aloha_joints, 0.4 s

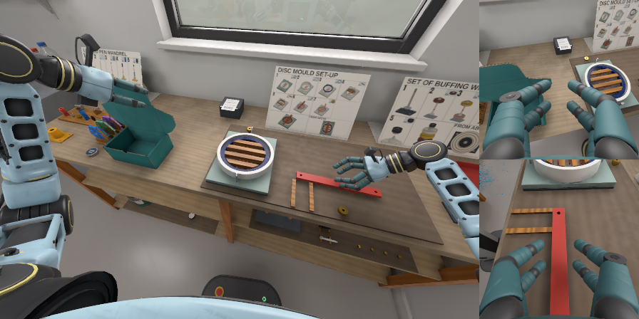R joints 31 56 -23 78 103 -85 12, 509 -315 76, 12 70 -71, 99 -17 0, 42, tips 19 -29 131, 19 29 131, -19 29 131, -19 -29 131. L joints 36 47 12 115 65 -100 90, 521 349 333, 72 -26 -64, -35 -94 0, 24, tips 19 20 131, 19 -20 131, -19 -20 131, -19 20 131. Torso joints 680. Base. Camera 130 9 557, 65 8 -76, 12 -99 0
[0.631, 0.821, 0.214, 2.005, 1.137, -1.746, 1.572, 0.21, 0.019, 0.020, 0.131, 0.019, -0.020, 0.131, -0.019, -0.020, 0.131, -0.019, 0.020, 0.131, 0.536, 0.974, -0.400, 1.359, 1.794, -1.486, 0.207, 0.38, 0.019, -0.029, 0.131, 0.019, 0.029, 0.131, -0.019, 0.029, 0.131, -0.019, -0.029, 0.131, 0.680, 0.000, 0.000, 0.000]

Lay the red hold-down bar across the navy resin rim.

[0.631, 0.821, 0.214, 2.005, 1.137, -1.746, 1.572, 0.21, 0.019, 0.020, 0.131, 0.019, -0.020, 0.131, -0.019, -0.020, 0.131, -0.019, 0.020, 0.131, 0.511, 0.935, -0.417, 1.297, 1.774, -1.460, 0.135, 0.38, 0.019, -0.029, 0.131, 0.019, 0.030, 0.131, -0.019, 0.029, 0.131, -0.019, -0.029, 0.131, 0.680, 0.000, 0.000, 0.000]
